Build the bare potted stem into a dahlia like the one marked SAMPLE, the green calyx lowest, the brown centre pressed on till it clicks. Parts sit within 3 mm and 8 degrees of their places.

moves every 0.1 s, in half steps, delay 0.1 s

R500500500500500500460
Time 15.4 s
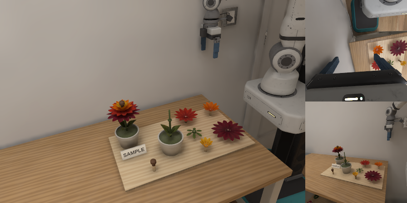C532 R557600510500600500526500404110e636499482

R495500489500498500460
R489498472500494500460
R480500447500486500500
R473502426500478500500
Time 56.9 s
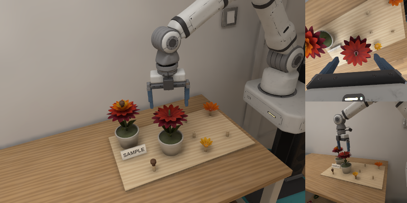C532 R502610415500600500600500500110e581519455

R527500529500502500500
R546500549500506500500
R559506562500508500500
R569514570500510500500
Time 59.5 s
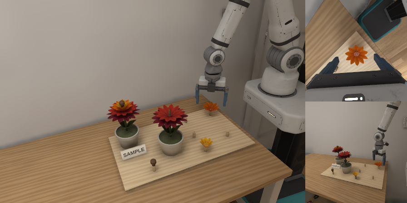C532 R552647469500600500595500469110e597506476

R502522500
R500518500
R500512500
R500508500
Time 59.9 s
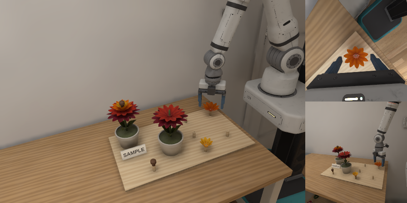C532 R553651469500600500595500469088e593508476

hold
R500502500
hold
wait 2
R500500500500500500484
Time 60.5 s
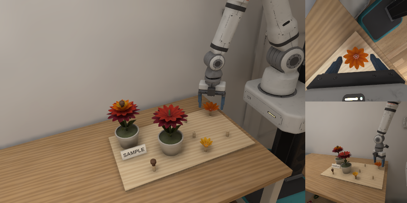C532 R553651469500600500595500469088e593508475

hold
hold
hold
hold
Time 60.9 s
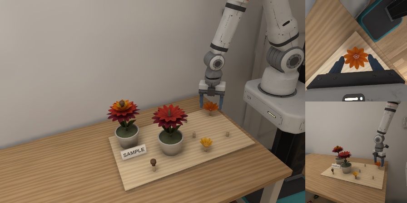C532 R553652469500600500595500469073e592508475

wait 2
R500500500500500500497
R500500500500500500496
R500500500500500500509
hold
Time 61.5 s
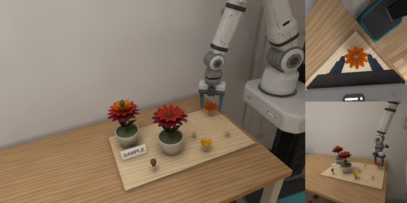C532 R553652469500600500595500469070e592508475

hold
hold
hold
R500488500
R500476500
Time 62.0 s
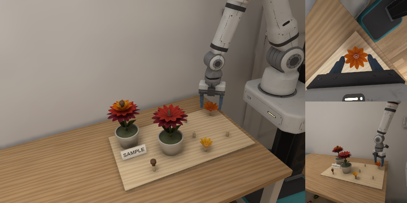C532 R553652469500600500595500469071e592508475

R500462498
R494454493
R476444477500498500500
R457436456500494500500
